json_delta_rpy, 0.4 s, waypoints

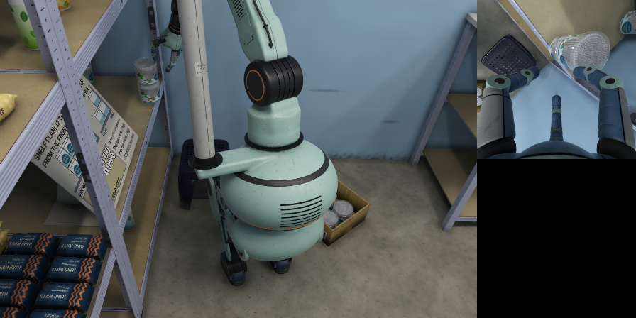R 541 212 664, 23 30 -93, 97 4 26, 61, tips 0 -39 146, 33 19 147, -33 19 146. Base. Camera -855 369 1393, 71 -24 -66, -30 -95 2

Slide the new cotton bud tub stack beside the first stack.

{"arm": {"position": {"x": 2.3, "y": 3.1, "z": -59.5}, "rotation": {"roll": -12.2, "pitch": -6.4, "yaw": 36.5}, "grip": 0.35, "thumb": {"thumb_x": 0.0, "thumb_y": 4.7, "thumb_z": -0.3}, "index": {"index_x": -7.3, "index_y": -4.5, "index_z": -1.4}, "middle": {"middle_x": 7.7, "middle_y": -4.4, "middle_z": -0.9}}}
